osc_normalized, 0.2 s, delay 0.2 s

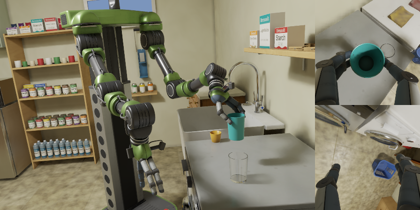R 712 -451 94, 32 -12 -94, 88 -32 34, 126, tips 0 -75 146, 12 74 147, -12 74 147. L 773 -11 209, 64 -4 -77, -7 -100 0, 62, tips 0 39 145, 12 -39 147, -12 -39 147. Camera 1290 -926 536, -71 67 -23, 70 71 -9

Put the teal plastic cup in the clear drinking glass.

[0.000, 0.000, 0.000, 0.000, 0.000, 0.000, -1.00, 0.000, 0.000, 0.000, 0.000, 0.000, 0.000, 0.000, 0.000, 0.000, 0.051, -0.076, -0.001, 0.000, 0.000, 0.000, 0.25, 0.000, 0.000, 0.000, 0.000, 0.000, 0.000, 0.000, 0.000, 0.000]
